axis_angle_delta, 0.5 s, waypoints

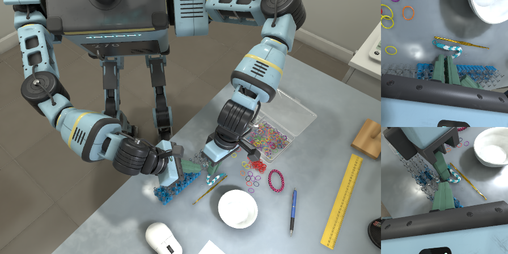R 602 221 49, -10 76 -64, 99 14 1, 0. L 594 274 20, 18 -22 -96, 60 -75 29, 5. Camera 968 172 797, -56 5 -83, 9 100 1

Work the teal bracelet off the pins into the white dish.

right position: 0.0 0.0 -1.0; rotation: -0.96 0.28 0.10 0.5
left position: -0.2 -0.2 1.8; rotation: -0.02 1.00 0.02 0.1; gripper: 0.3
